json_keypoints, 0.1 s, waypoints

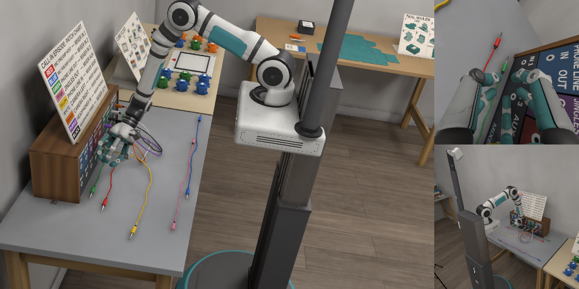R 606 74 95, 31 68 -67, 94 -33 9, 39, tips 0 -27 147, 26 -9 147, 16 22 147, -16 22 147, -27 -8 147. Camera 221 1493 1169, 0 -84 -55, -99 -8 13
{"arm": {"points": [569.3, -7.4, 175.5, 578.6, 83.6, 92.4, 633.8, 63.9, 97.9], "thumb": [0.0, -27.3, 146.8], "index": [26.4, -8.7, 146.7], "middle": [16.4, 22.2, 146.9], "ring": [-16.3, 22.1, 146.8], "little": [-26.7, -8.4, 146.8]}}

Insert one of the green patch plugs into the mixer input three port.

{"arm": {"points": [571.2, 25.4, 164.5, 580.0, 116.0, 81.0, 635.2, 96.3, 86.2], "thumb": [0.0, -28.0, 146.8], "index": [27.0, -9.1, 146.6], "middle": [16.4, 22.3, 146.9], "ring": [-16.8, 21.9, 146.9], "little": [-27.1, -8.2, 146.2]}}
